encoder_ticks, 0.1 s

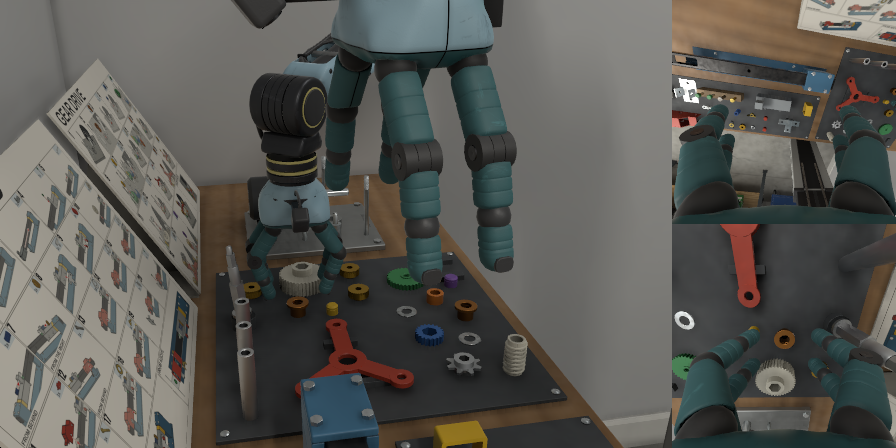R joints 39 41 -66 85 54 -74 48, 458 -230 905, 0 0 -100, 99 -14 0, 53, tips 19 -32 131, 19 36 132, -19 36 131, -19 -36 131. L joints 72 40 -70 98 -102 100 -35, 489 164 1156, 0 0 -100, 0 -100 0, 112, tips 19 66 131, 19 -66 131, -19 -66 131, -19 66 131. Torso joints 901. Base. Camera 627 473 1286, -28 -88 -39, -95 31 -2
2491,2520,1299,3012,2667,1201,2597,53,19,-32,131,19,36,132,-19,36,131,-19,-36,131,2872,2505,1253,3165,885,3187,1645,112,19,66,131,19,-66,131,-19,-66,131,-19,66,131,901,0,0,2048

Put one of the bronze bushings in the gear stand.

2491,2520,1299,3012,2667,1200,2598,32,19,-20,131,19,24,132,-19,24,131,-19,-24,131,2872,2505,1253,3165,885,3187,1645,112,19,66,131,19,-66,131,-19,-66,131,-19,66,131,901,0,0,2048
